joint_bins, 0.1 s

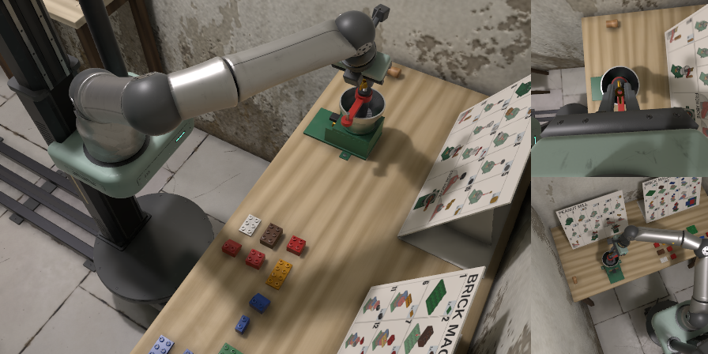R joints 26 55 86 88 140 -62 -33, 545 306 1002, 1 49 -87, 100 -1 1, 17. Torso joints 426. Camera 787 -477 1765, -32 48 -82, 86 51 -3

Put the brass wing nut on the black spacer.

124 129 126 126 127 129 129 3 128
